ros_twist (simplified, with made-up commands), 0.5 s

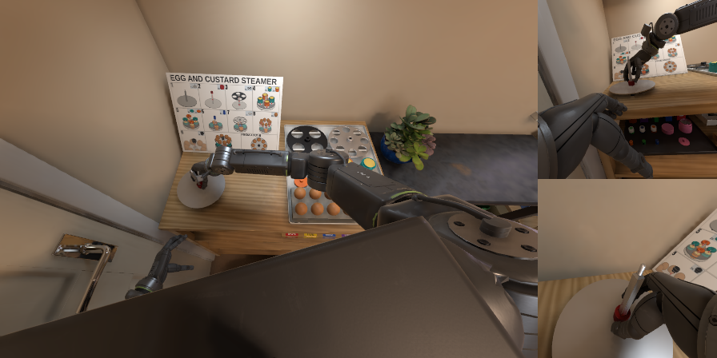R 498 152 38, -20 36 -91, 87 49 0, 38, tips 13 14 105, 20 64 105, 5 65 105, -8 34 55, -18 33 50. L 265 218 8, 27 -57 -78, -96 -9 -27, 81, tips 13 10 103, 18 -89 104, 3 -90 105, -11 -90 102, -24 -88 86. Base. Head -15 60. Camera 116 -16 631, 48 -13 -87, -26 -97 0

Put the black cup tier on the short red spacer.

right_twist: {linear: {x: 0.038, y: -0.159, z: 0.105}, angular: {x: -0.01, y: 0.00, z: -0.03}}
right_gripper: {position: 0.040}
right_thumb: {thumb_x: 0.000, thumb_y: -0.002, thumb_z: 0.000}
right_index: {index_x: 0.000, index_y: 0.002, index_z: 0.000}
right_middle: {middle_x: 0.000, middle_y: 0.000, middle_z: 0.000}
right_ring: {ring_x: 0.000, ring_y: 0.000, ring_z: 0.000}
right_little: {little_x: 0.000, little_y: 0.000, little_z: 0.000}
left_twist: {linear: {x: 0.000, y: 0.000, z: 0.000}, angular: {x: 0.00, y: 0.00, z: 0.00}}
left_gripper: {position: 0.081}
left_thumb: {thumb_x: 0.000, thumb_y: 0.000, thumb_z: 0.000}
left_index: {index_x: 0.000, index_y: 0.000, index_z: 0.000}
left_middle: {middle_x: 0.000, middle_y: 0.000, middle_z: 0.000}
left_ring: {ring_x: 0.000, ring_y: 0.000, ring_z: 0.000}
left_little: {little_x: 0.000, little_y: 0.000, little_z: 0.000}
cmd_vel: {linear: {x: 0.000, y: 0.000}, angular: {z: 0.000}}
head: {pan: 0.00, tilt: 0.00}
